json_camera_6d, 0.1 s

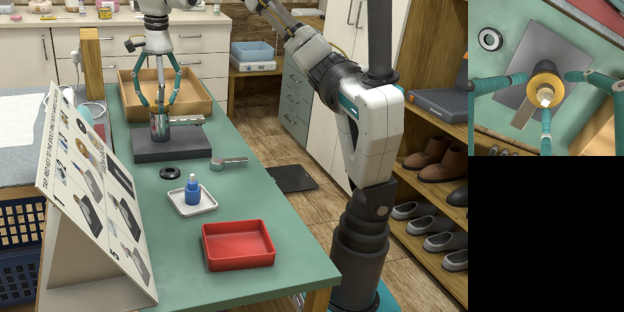R -201 -139 1163, -5 87 48, -27 -48 84, 61, tips 0 -37 199, 32 19 200, -31 19 199. Base. Camera 585, 5 -87 -48
{"arm": {"position": [-0.201, -0.139, 1.163], "rotation": [-0.961, 0.087, -0.261, -0.270, -0.478, 0.836], "gripper": 0.061, "thumb": [0.000, -0.037, 0.199], "index": [0.032, 0.019, 0.200], "middle": [-0.031, 0.019, 0.199]}, "base": [0.000, 0.000, 0.000]}

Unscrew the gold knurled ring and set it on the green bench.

{"arm": {"position": [-0.201, -0.139, 1.163], "rotation": [-0.961, 0.088, -0.262, -0.271, -0.478, 0.835], "gripper": 0.053, "thumb": [0.000, -0.032, 0.199], "index": [0.027, 0.016, 0.199], "middle": [-0.027, 0.016, 0.199]}, "base": [0.000, 0.000, 0.000]}
